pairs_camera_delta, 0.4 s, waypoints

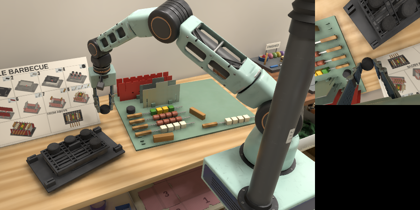R -221 4 1167, -7 75 66, -94 17 -30, 40. Base. Camera 1575, 1 -85 -53

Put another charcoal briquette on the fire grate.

position x=-52 y=+48 z=-131 rotation rx=+0.0 ry=+0.4 rz=+0.3 grip=-8 | base forward=+0 left=+0 turn_left=+0.0
